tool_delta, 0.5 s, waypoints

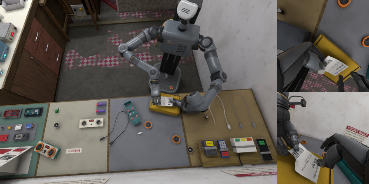R 130 964 304, 25 84 -47, -22 -43 -88, 40, tips 17 19 124, 26 75 124, 6 75 124, -15 75 121. L 233 979 295, -76 54 37, -49 -84 22, 0, tips 17 -40 123, 24 -51 125, 6 -53 124, -13 -48 121. Base. Camera 1097, -3 93 37, 100 3 0

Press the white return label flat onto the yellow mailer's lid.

R508488530498500497501t500500500i500500500m500499500r500500500 L500500500t502487495i499509497m500505498r500500500 B500500500
